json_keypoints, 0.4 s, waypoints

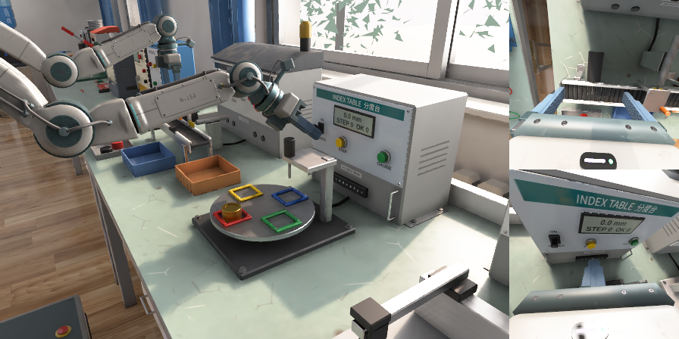R 835 -425 177, 70 -32 -64, -13 -94 32, 0. L 724 240 191, 0 0 -100, 0 -100 0, 110. Camera 306 -1078 466, 45 80 -41, 86 -50 -4
{"right": {"points": [751.8, -386.4, 254.1, 836.8, -415.7, 173.9, 834.1, -434.5, 180.4]}, "left": {"points": [724.7, 239.5, 310.7, 724.4, 174.7, 190.6, 724.4, 304.7, 190.8]}}

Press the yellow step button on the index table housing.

{"right": {"points": [783.1, -400.7, 226.6, 868.0, -430.0, 146.4, 865.3, -448.7, 152.9]}, "left": {"points": [724.5, 239.0, 311.0, 724.4, 174.1, 190.9, 724.4, 304.1, 191.1]}}
